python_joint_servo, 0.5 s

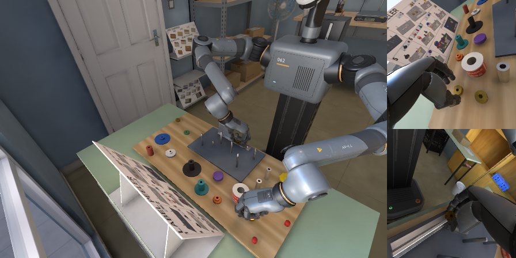R joints 87 61 -89 110 131 -58 -73, 451 -57 44, 0 -1 -100, -55 83 -1, 22, tips 16 28 123, 25 67 125, 6 66 125, -13 40 61. L joints 67 52 -62 73 97 -54 -24, 710 179 56, 0 -1 -100, -61 79 0, 38, tips 17 -20 124, 26 -74 125, 6 -75 125, -13 -40 67. Torso joints 604. Base. Camera 1032 287 662, -52 -57 -64, -70 71 -6
right.servo_j([1.511, 1.063, -1.551, 1.928, 2.282, -1.015, -1.276])
right.gripper.move(0.022)
right.move_thumb(0.016, 0.028, 0.123)
right.move_index(0.025, 0.067, 0.125)
right.move_middle(0.006, 0.066, 0.125)
right.move_ring(-0.013, 0.040, 0.061)
left.servo_j([1.167, 0.913, -1.082, 1.282, 1.690, -0.936, -0.419])
left.gripper.move(0.038)
left.move_thumb(0.017, -0.020, 0.124)
left.move_index(0.026, -0.074, 0.125)
left.move_middle(0.006, -0.075, 0.125)
left.move_ring(-0.013, -0.040, 0.067)
torso.move(0.604)
base.move(0.000, 0.000, 0.000)

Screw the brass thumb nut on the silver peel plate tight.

right.servo_j([1.511, 0.791, -1.494, 1.685, 2.257, -1.520, -1.870])
right.gripper.move(0.030)
right.move_thumb(0.016, 0.024, 0.123)
right.move_index(0.025, 0.071, 0.125)
right.move_middle(0.006, 0.070, 0.125)
right.move_ring(-0.013, 0.040, 0.064)
left.servo_j([1.164, 0.913, -1.083, 1.284, 1.688, -0.933, -0.418])
left.move_thumb(0.017, -0.020, 0.123)
left.move_index(0.026, -0.075, 0.125)
left.move_middle(0.006, -0.074, 0.125)
left.move_ring(-0.013, -0.040, 0.066)
torso.move(0.606)
